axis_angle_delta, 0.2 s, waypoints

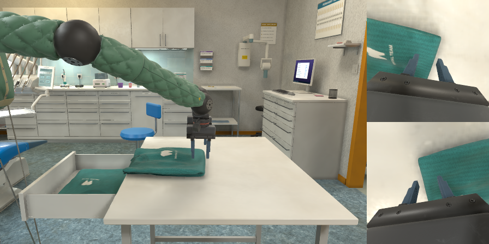R 968 -14 875, -1 0 -100, -100 4 1, 47. L 972 168 879, -1 -1 -100, 100 -4 -1, 46. Base. Camera 900 -1068 1228, 0 98 -20, 100 0 0

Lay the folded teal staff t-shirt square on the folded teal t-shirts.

right position: 0.1 0.0 0.0; rotation: -0.95 -0.26 0.19 0.3
left position: 0.3 -0.1 -0.1; rotation: 0.57 -0.79 0.24 0.3
base: 0.0 0.0 0.0
